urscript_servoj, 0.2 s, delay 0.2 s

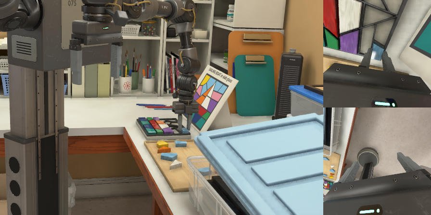R joints 133 39 -128 102 -75 30 146, 512 -347 468, 0 0 -100, 0 -100 0, 110. L joints 16 91 -93 98 -12 -7 55, 127 633 44, 1 0 -100, 59 81 0, 30. Torso joints 881. Base. Camera 1233 -1107 673, -56 79 -25, 81 59 5
servoj([2.3293, 0.6840, -2.2393, 1.7852, -1.3143, 0.5216, 2.5441]) # right
rq_move(0) # right
servoj([0.2763, 1.5927, -1.6287, 1.7131, -0.2126, -0.1141, 0.9645]) # left
rq_move(186) # left
set_torso([0.881])
set_base([0.000, 0.000, 0.0000])

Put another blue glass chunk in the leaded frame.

servoj([0.2743, 1.5855, -1.6300, 1.7036, -0.2081, -0.1125, 0.9640]) # left
rq_move(151) # left
set_base([0.000, 0.000, 0.0001])
